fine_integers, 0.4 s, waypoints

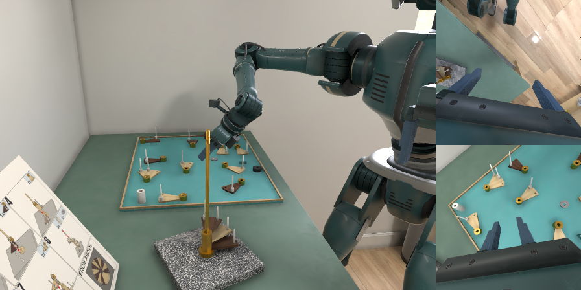R 383 -432 109, 29 -54 -79, -88 -47 0, 35. L 379 174 292, 0 0 -100, 0 100 0, 110. Base. Camera 936 307 504, -59 -72 -37, -78 62 2
38319,-43182,10883,23128,-13822,7965,3530,37867,17363,29181,-19,31408,-14,11000,0,0,0

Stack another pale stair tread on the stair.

36308,-47264,9892,22208,-13888,8646,3630,37868,17364,29183,-24,31401,3,11000,-28,-11,0
